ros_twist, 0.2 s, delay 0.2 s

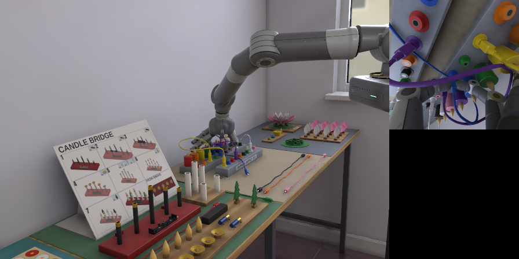R 521 -531 57, 0 -33 -94, 98 -20 7, 5, tips 0 -16 157, 30 126 155, 0 13 159, -30 126 156. Base. Camera 798 1182 570, -9 -97 -23, -99 10 -4

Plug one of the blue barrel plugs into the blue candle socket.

twist: {linear: {x: -0.006, y: 0.001, z: -0.017}, angular: {x: -0.07, y: 0.04, z: 0.13}}
gripper: {position: 0.000}
thumb: {thumb_x: 0.000, thumb_y: 0.000, thumb_z: 0.000}
index: {index_x: 0.000, index_y: 0.000, index_z: 0.000}
middle: {middle_x: 0.000, middle_y: 0.000, middle_z: 0.000}
ring: {ring_x: 0.000, ring_y: 0.000, ring_z: 0.000}
cmd_vel: {linear: {x: 0.000, y: 0.000}, angular: {z: 0.00}}
